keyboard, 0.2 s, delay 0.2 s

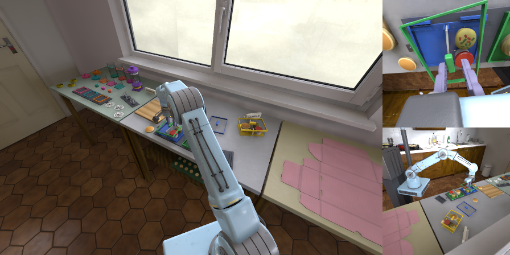R -126 575 683, 0 100 0, 91 0 -41, 27. Base. Head -18 42. Camera 1462, 0 67 74, 100 0 0

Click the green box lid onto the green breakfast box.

-
